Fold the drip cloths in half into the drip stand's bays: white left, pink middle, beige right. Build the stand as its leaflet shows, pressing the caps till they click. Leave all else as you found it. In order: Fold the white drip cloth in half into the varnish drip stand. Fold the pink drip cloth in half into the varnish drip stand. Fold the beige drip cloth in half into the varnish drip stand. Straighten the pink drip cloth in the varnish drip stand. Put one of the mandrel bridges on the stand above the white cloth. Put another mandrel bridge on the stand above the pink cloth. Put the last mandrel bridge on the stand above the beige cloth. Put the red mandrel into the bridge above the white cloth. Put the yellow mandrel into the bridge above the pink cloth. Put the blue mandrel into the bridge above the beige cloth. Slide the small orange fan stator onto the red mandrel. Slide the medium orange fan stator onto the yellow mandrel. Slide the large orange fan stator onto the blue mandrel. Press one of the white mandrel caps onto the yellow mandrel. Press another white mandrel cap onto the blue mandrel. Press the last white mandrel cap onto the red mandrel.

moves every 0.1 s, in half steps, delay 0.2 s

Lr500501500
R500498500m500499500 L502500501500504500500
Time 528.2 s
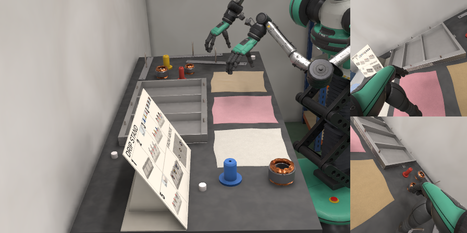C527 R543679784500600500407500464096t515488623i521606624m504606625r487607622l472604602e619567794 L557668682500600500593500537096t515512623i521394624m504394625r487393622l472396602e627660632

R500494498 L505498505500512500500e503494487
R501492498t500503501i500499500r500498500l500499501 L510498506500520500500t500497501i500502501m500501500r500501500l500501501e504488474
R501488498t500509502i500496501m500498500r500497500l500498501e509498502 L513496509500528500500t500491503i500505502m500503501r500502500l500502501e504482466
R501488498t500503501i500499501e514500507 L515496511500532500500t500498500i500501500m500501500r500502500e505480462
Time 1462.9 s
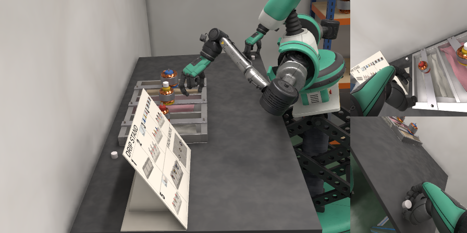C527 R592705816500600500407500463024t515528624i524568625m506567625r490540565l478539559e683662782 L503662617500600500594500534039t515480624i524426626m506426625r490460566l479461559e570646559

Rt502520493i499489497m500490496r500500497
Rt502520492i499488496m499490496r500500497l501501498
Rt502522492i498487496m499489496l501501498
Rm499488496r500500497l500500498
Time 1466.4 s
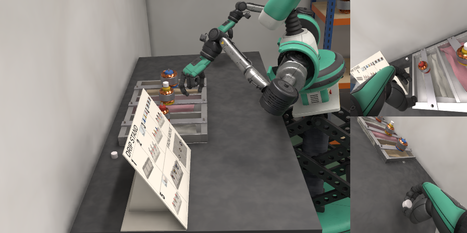C527 R549679791500600500408500462014t515534623i524564625m505564624r490543556l478542551e654651802 L503662617500600500594500534039t515480624i524426626m506426625r490460566l479461559e570646559

R433480441
R433480439
R435480438e426474502
R437482438e424472495
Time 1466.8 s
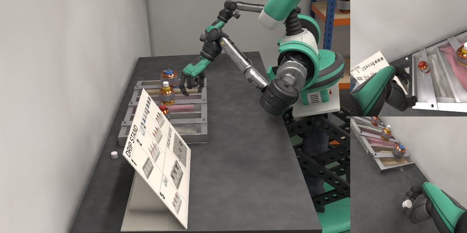C527 R534675779500600500408501462014t515534623i524564625m505564624r490543556l478542551e638646805 L503662617500600500594500534039t515480624i524426626m506426625r490460566l479461559e570646559

R437482438e428474492
R436486436e426476486
R438488433e423478481
R438488433e428476477
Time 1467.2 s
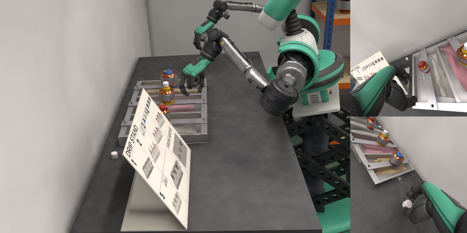C527 R518671764500600501407501462014t515534623i524564625m505564624r490543556l478542551e617639803 L503662617500600500594500534039t515480624i524426626m506426625r490460566l479461559e570646559

R439490433
R441488430499500502500
R442490428
R444492428
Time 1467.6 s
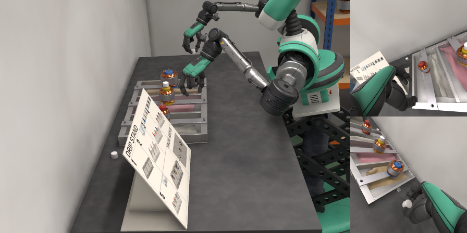C527 R505669749500600500407500462014t515534623i524564625m505564624r490543556l478542551e601635797 L503662617500600500594500534039t515480624i524426626m506426625r490460566l479461559e570646559

R446492427e434480453
R448494427e440478449
R451494428
R454496431
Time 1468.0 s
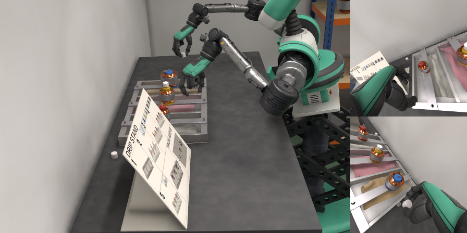C527 R494667735500600500407500462014t515534623i524564625m505564624r490543556l478542551e590632790 L503662617500600500594500534039t515480624i524426626m506426625r490460566l479461559e570646559

R457498439
R463500445
R472504454
R477508460
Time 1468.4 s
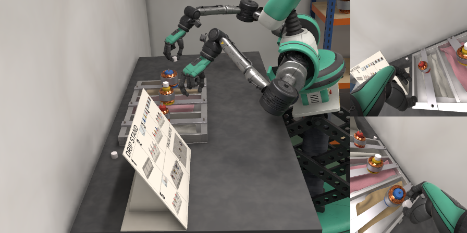C527 R483667719500600500407500462014t515534623i524564625m505564624r490543556l478542551e576630776 L503662617500600500594500534039t515480624i524426626m506426625r490460566l479461559e570646559

R481508468
R485508475
R490506484500500500500t500522492i498487496m501488495e492494484
R494504493e495492489
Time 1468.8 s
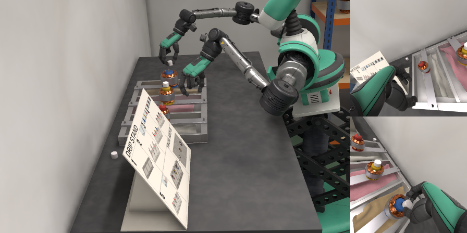C527 R479668712500600500407500462014t515534623i524564625m505564624r490543556l478542550e572631771 L503662617500600500594500534039t515480624i524426626m506426625r490460566l479461559e570646559

Re500500498
hold
Rt503524491m499489495
hold
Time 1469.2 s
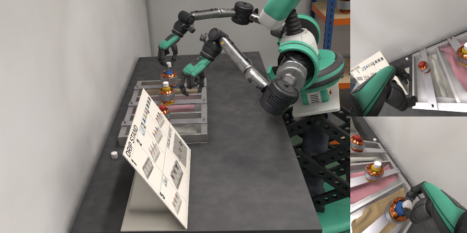C527 R478669711500600500407500462015t513533623i524562625m507564624r490543556l478542551e571630768 L503662616500600500594500534039t515480624i524426626m506426625r490460566l479461559e570646559

hold
R500500500
R500502500
R500504500499500502500t504523491
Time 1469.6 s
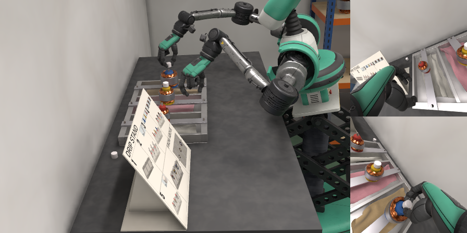C527 R478669711500600500407500462015t513533623i524562625m506564624r490543556l478542551e571630768 L503662616500600500594500534039t515480624i524426626m506426625r490460566l479461559e570646559

R500504502
R500504502
R500504500
R498504500
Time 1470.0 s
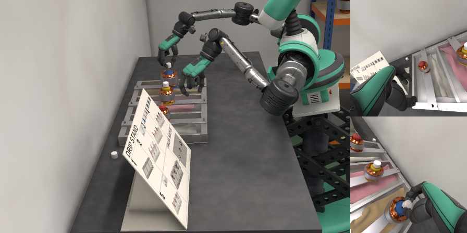C527 R478670711499600500407499462015t514533623i524563625m506564624r490543556l478542550e571631769 L503662617500600500594500534039t515480624i524426626m506426625r490460566l479461559e570646559

R499504502t504524490
hold
hold
hold
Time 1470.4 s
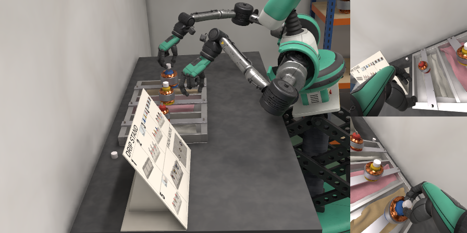C527 R478671711499600500407499462014t515534623i524563625m506564624r490543556l478542551e571632769 L503662617500600500594500534039t515480624i524426626m506426625r490460566l479461559e570646559

hold
R500500502
R500502502
R502504501
R502504500
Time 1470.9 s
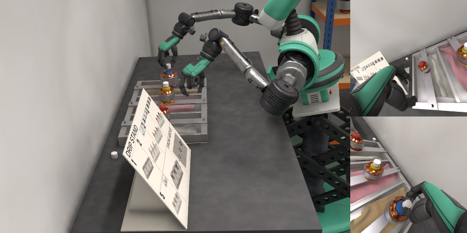C527 R478671712499600500407499462014t515534623i524563625m506564624r490543556l478542551e571632769 L503662616500600500594500534039t515480624i524426626m506426625r490460566l479461559e570646559

R500504500
R500504500
R500504500
R500504500
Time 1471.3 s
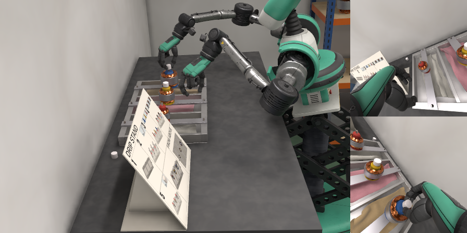C527 R478672712499600500407499462014t515534623i524563625m506564624r490543556l478542550e571632770 L503662617500600500594500534039t515480624i524426626m506426625r490460566l479461559e570646559

R500504500
R500504500
R500506500
R502506500
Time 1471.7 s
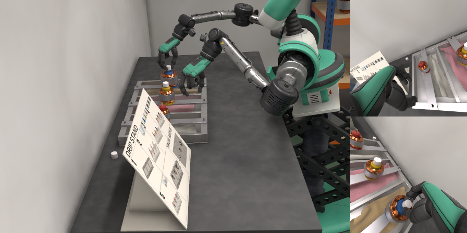C527 R478673712499600500407499462014t515534623i524563625m506564624r490543556l478542551e571633770 L503662617500600500594500534039t515480624i524426626m506426625r490460566l479461559e570646559

R502504500
R500504500
hold
R500504500
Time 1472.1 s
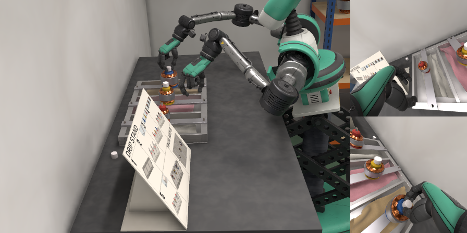C527 R478675712499600500407499462014t515534623i524563625m506564624r490543556l478542550e571633770 L503662617500600500594500534039t515480624i524426626m506426625r490460566l479461559e570646559

R500504500
R500506500
R500506500500500500500
R500508500
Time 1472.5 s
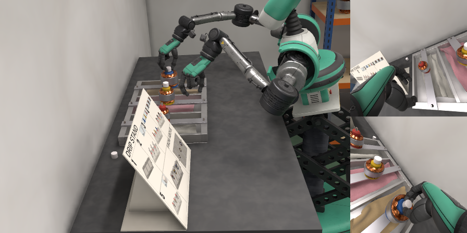C527 R478675712498600500407498462014t515534623i524563625m506563624r490543556l478542550e571633770 L503662617500600500594500534039t515480624i524426626m506426625r490460566l479461559e570646559

hold
R500510500t504523491
R500512500
hold
R498500500500500500500
R500500500
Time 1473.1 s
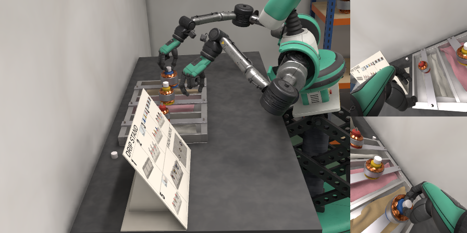C527 R478675712498600499407498462014t516534623i524563625m506563624r490543556l478542551e571634770 L503662617500600500594500534039t515480624i524426626m506426625r490460566l479461559e570646559

hold
hold
hold
hold
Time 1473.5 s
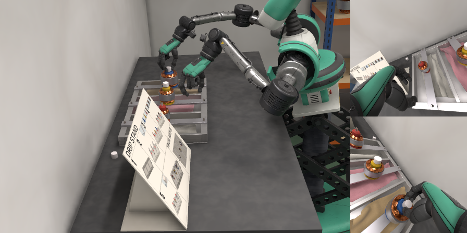C527 R478675712498600499408498462014t516533623i524563625m506563624r490543556l478542550e571634771 L503662617500600500594500534039t515480624i524426626m506426625r490460566l479461559e570646559

hold
hold
R500498500
hold
R500496500
R502494500
hold
R500494500
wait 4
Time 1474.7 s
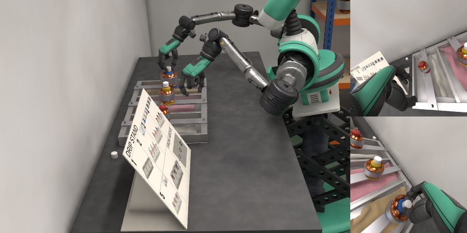C527 R478675712498600499408498462015t516533623i524563625m506563624r490543556l478542550e571634771 L503662617500600500594500534039t515480624i524426626m506426625r490460566l479461559e570646559

R502498500
R502500500t502519493i498491497m500492497
Rt501506498i499497499m500497499
Rt500499500i500501500m500501500
Rt500499500i500501500m500501500
Rt500499500i500501500m500502500
Rt500498500i500502500m500502500
Rt500497500i500502500m500503500
Ri500502500
Rt500496500i500502500m500503500r500500501l500500501
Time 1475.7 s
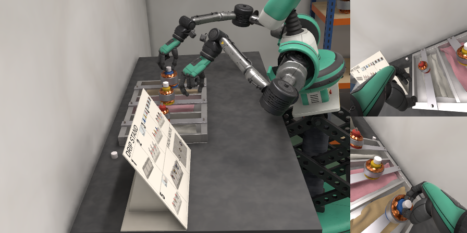C527 R478675712498600499407497462021t516530624i524566625m506567624r490543556l478542551e571634771 L503662617500600500594500534039t515480624i524426626m506426625r490460566l479461559e570646559

Rt500493500i500506500m500506500r500500503l500498504
R500500500t500493500m500504500r500499503l501497504
Rm500502501r500498506l500499503
Rt500496501i500503501m500502501r500499504l500500502
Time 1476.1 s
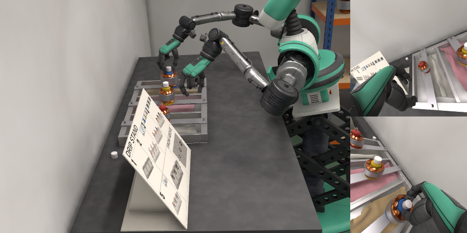C527 R478675712498600499407498462029t515525624i524569625m506571624r490543557l478541552e571634771 L503662617500600500594500534039t515480624i524426626m506426625r490460566l479461559e570646559

R500498500m500503501r500500504
R500496500i500502500m500502500r500500502l501500502
Rt500499500r500500502
Rr500500502l500500502
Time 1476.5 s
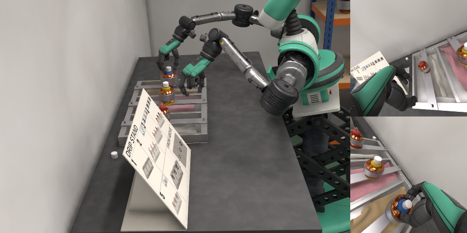C527 R478675712498600499407498462041t515519625i524575626m507575625r490541563l478540556e571634771 L503662617500600500594500534039t515480624i524426626m506426625r490460566l479461559e570646559

Rl500500502
Rr500499501
Rr500499501
R502496500l501499501 L498500500
R502492500m500501500 L494500501
R500482502 L488500501500498500500
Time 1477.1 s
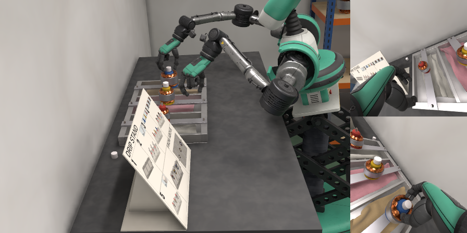C527 R478675712498600499407498462042t515518625i524575625m507575625r490540566l478540559e571634771 L503662617500600500594500534039t515480624i524426626m506426625r490460566l479461559e570646559

R500474502t500499500i500501500m500501500 L480498501500496502500
R500462500m500501500 L471498501500494502500
R503456503500500498500t500497500i500503500m500502500 L463500501500494502500
R519460516501502498500t500496500i500504500m500504500 L457500501499492502500
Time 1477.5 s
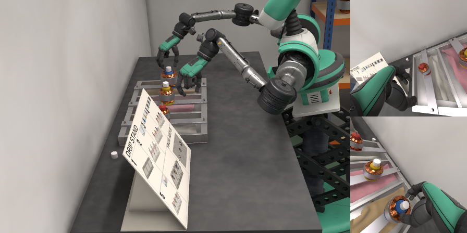C527 R478670712498600499407498462043t515518624i524576625m507576625r490540566l479539559e571632770 L499662617499600500593501536039t515480624i524426626m506426625r490460566l479461559e569646560

R535472530501506498500t500498500i500502500m500502500 L451500500499490502500i500501500
R548480541501508498500t500495500i500505500m500505500e538484544 L445500502501490504500
R554486548501506498500t500498500i500502500m500502500e543482549 L440500501501490504500t500499500m500501500
R556492550501506498500t500495500i500505500m500505500 L440500501499490504500
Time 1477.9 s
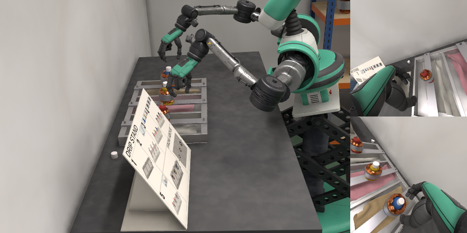C527 R484663718499600500406499466051t515514625i524580625m507580625r490540566l479539559e576628775 L488662617498600500590502543039t515480624i523426626m506426625r490460566l479461559e561643564

R555498552501506498500t500498500i500502500m500502500 L440502499499488504500
R553500555501506498500t500496500i500504500m500504500 L440502499501486506500
R551500555500508498500i500502500m500502500 L440502499501484506500
R551498555500508498500t500496500i500503500m500503500 L441504496501484506500
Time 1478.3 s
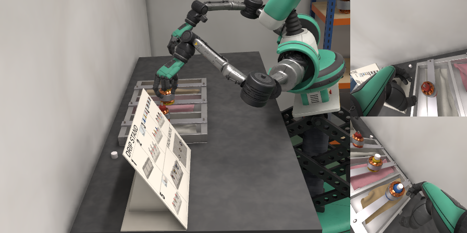C527 R496662729500600501405500470059t515510625i524584625m507584625r490540566l479539559e587628786 L474663617496600500586504551038t515480624i523427626m506427625r490460566l479461559e553642569

R551498555500506500500e557504539 L441508496501482506500e468488529
R551500555500506500500t500497500i499503500m500503500 L441508495501482506500
R552500557500508498500t500497500m500503500 L441508495501482506500
R551500555501508498500i500502500 L442514492501482506500
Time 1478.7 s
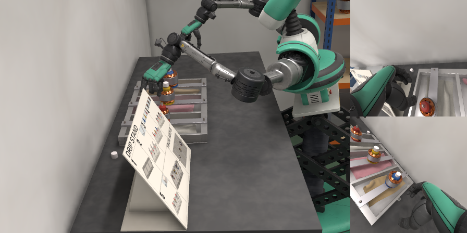C527 R505662739499600501403500475065t515507625i524587625m507587625r490540566l479539559e596629793 L463664616493600500580506560038t515479624i523427626m506427625r490460566l479461559e548640574

R551500553501506498500i500502500 L444516490502480508500
R551500555500506498500 L445516485501480506500
R553500555500506500500t500499500m500501500 L448520482501482506500
R553500553500506500500 L451524477501484506500
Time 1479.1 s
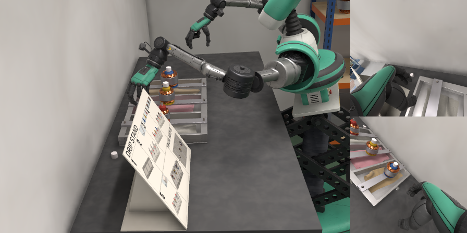C527 R518662753500600501402500481070t515504625i524590625m507590625r490540566l479539559e612634801 L449668614489599500569507572038t515479624i523427626m506427625r490460566l479461559e540640583

R553502553500506498500t500499500i500501500m500501500 L455528470501486504500
R550502549500504498500t500499500 L463528468501488504500
R549502545501504498500t500499500i500501500m500501500 L469528467501490504500e491506513
R543502539502504500500 L474524470501490504500e496504509
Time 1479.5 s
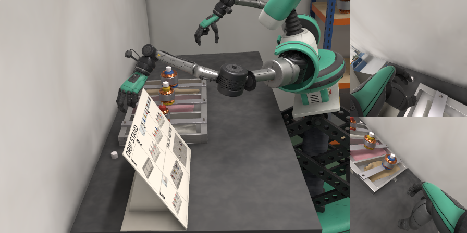C527 R528662763500600501401500484072t515503625i524591625m507590625r490540566l479539559e623638804 L440673609487599500562508578038t515479624i523427626m506427625r490460566l479461559e537641588

R536502534500504500500 L479520474501492504500e492504510
R528502528 L484518479500494502500e496504507
R522500521500502498500t500499500 L489514482500496502500
R516500513 L493508489
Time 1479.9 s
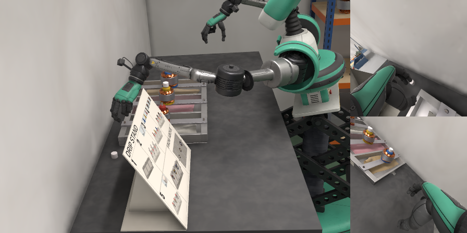C527 R536663771500600501401500487073t515503625i524591626m507591625r490540566l479539559e634642805 L434678603485599500556508582038t515479624i523427626m506427625r490460566l479461559e535642591

R508498508500502500500 L496504493500498502500
hold
hold
hold
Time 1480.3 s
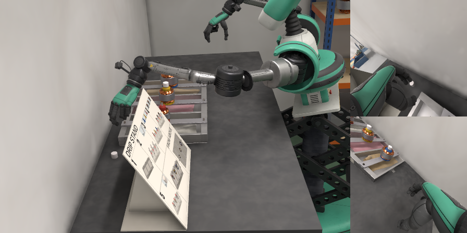C527 R539663774500600501401500488074t515502625i524591626m507591625r490540566l479539559e638644805 L433680601484599500555509583038t515479624i523427626m506427625r490460566l479461559e534643591

L500500498
L499502494
L498504490
L494508485500498500500
L493512479
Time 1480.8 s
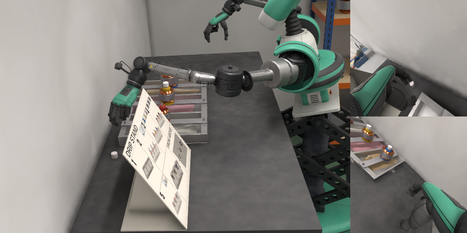C527 R539663774500600501401500488074t515502625i524591626m507591625r490540566l479539559e638644805 L432681600484599500555509583038t515479624i523427626m506427625r490460566l479461559e534643591

L490514476502498500500
L491516471502496500500
L491520471
R502500500 L490524469500498500500
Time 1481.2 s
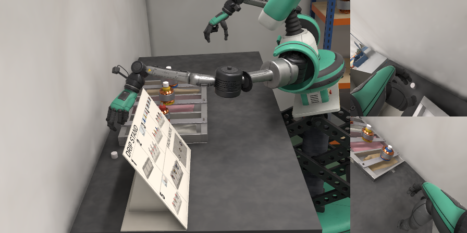C527 R539663774500600501401500488074t515502625i524591626m507591625r490540566l479539559e638644805 L430684595485599501553508585038t515479624i523427626m506427625r490460566l479461559e534645592

L488524470
L491524471500498500500
L493524471
L493524471500498502500
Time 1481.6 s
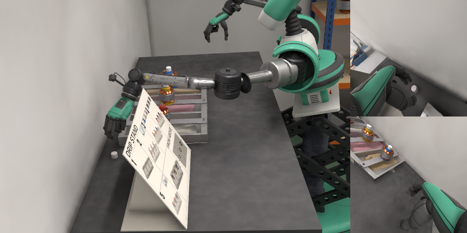C527 R539663774500600501401500488074t515502625i524591626m507591625r490540566l479539559e638644805 L428689589485599501552507585038t515479624i523427626m506427625r490460566l479461559e533646593

L493526473
L493528479
L496528485
L498524490
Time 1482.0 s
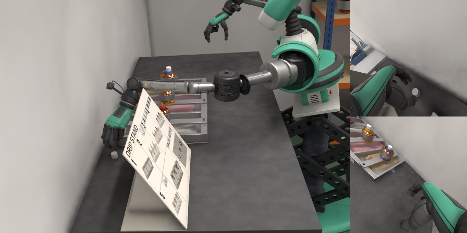C527 R539663774500600501401500488074t515502625i524591626m507591625r490540566l479539559e638644805 L427694583485599501551507586038t515479624i523427626m506427625r490460566l479461559e533649594

L499518496
L500512500
L500506500
L500502500
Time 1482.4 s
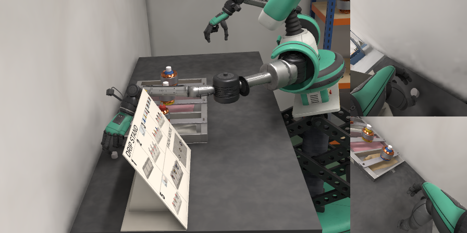C527 R539663774500600501401500488074t515502625i524591626m507591625r490540566l479539559e638644805 L426700582485599501551507586038t515479624i523427626m506427625r490460566l479461559e532651595

hold
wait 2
L502504501
L503508503500502500500
L502510501
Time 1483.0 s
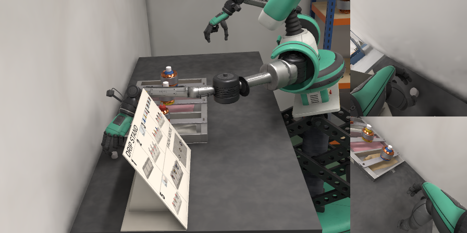C527 R539663774500600501401500488074t515502625i524591626m507591625r490540566l479539559e638644805 L426700582484599501551507586038t515479624i523427626m506427625r490460566l479461559e532651595

L500510502
L500510500
L500510500
L500510500
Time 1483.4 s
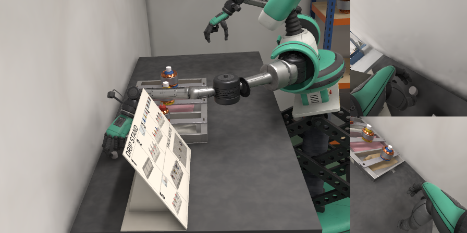C527 R539663774500600501401500488074t515502625i524591626m507591625r490540566l479539559e638644805 L426702582484599501552507585038t515479624i523427626m506427625r490460566l479461559e533653594

L500510502
L500508500
L500506500
L502504500
